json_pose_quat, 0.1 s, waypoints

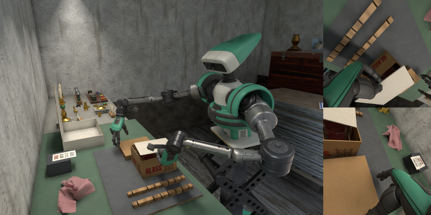R 611 -211 84, -15 -19 -97, 59 77 -25, 96, tips 15 -10 124, 24 103 125, 6 103 125, -10 40 66, -21 40 59. L 446 129 154, 12 -98 -15, -3 -15 99, 0, tips 16 -41 124, 23 -55 125, 6 -54 125, -10 -42 56, -22 -42 51. Base. Camera 610 1021 651, -19 -94 -29, -98 20 -2
{"right": {"position": [0.611, -0.211, 0.084], "rotation": [0.043, -0.317, -0.940, 0.116], "gripper": 0.096, "thumb": [0.015, -0.010, 0.124], "index": [0.024, 0.103, 0.125], "middle": [0.006, 0.103, 0.125], "ring": [-0.010, 0.040, 0.066], "little": [-0.021, 0.040, 0.059]}, "left": {"position": [0.446, 0.129, 0.154], "rotation": [0.650, 0.757, 0.027, 0.057], "gripper": 0.000, "thumb": [0.016, -0.041, 0.124], "index": [0.023, -0.055, 0.125], "middle": [0.006, -0.054, 0.125], "ring": [-0.010, -0.042, 0.056], "little": [-0.022, -0.042, 0.051]}, "base": [0.000, 0.000, 0.000]}

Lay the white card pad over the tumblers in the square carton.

{"right": {"position": [0.611, -0.211, 0.083], "rotation": [0.041, -0.317, -0.940, 0.117], "thumb": [0.015, -0.009, 0.124], "index": [0.024, 0.103, 0.126], "little": [-0.021, 0.039, 0.059]}, "left": {"position": [0.434, 0.118, 0.136], "rotation": [0.672, 0.736, 0.064, 0.061], "gripper": 0.001, "thumb": [0.017, -0.057, 0.118], "index": [0.022, -0.047, 0.122], "middle": [0.006, -0.046, 0.121], "little": [-0.021, -0.042, 0.051]}, "base": [0.001, 0.000, 0.000]}
